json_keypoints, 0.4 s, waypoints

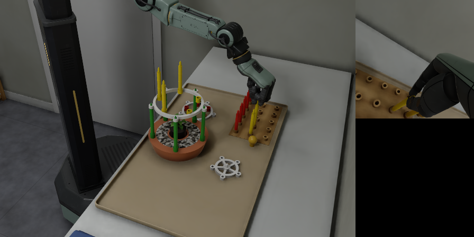R 449 -591 133, 0 0 -100, 53 -85 0, 0, tips 19 45 149, 22 66 150, 8 52 83, -13 49 74. Base. Camera -276 -1494 907, 33 72 -60, 91 -41 0
{"arm": {"points": [449.1, -590.3, 252.6, 444.2, -582.1, 132.5, 454.8, -599.0, 132.6], "thumb": [18.9, 45.0, 148.6], "index": [21.9, 66.1, 150.1], "middle": [7.9, 52.3, 83.2], "ring": [-13.3, 48.8, 74.1]}, "base": [0.0, 0.0, 0.000]}

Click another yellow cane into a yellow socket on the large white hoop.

{"arm": {"points": [448.8, -589.8, 280.5, 443.7, -581.4, 160.5, 454.3, -598.3, 160.5], "thumb": [20.1, 52.9, 146.6], "index": [23.0, 58.2, 147.4], "middle": [8.0, 52.4, 76.7], "ring": [-13.3, 50.1, 69.2]}, "base": [0.0, 0.0, -0.001]}
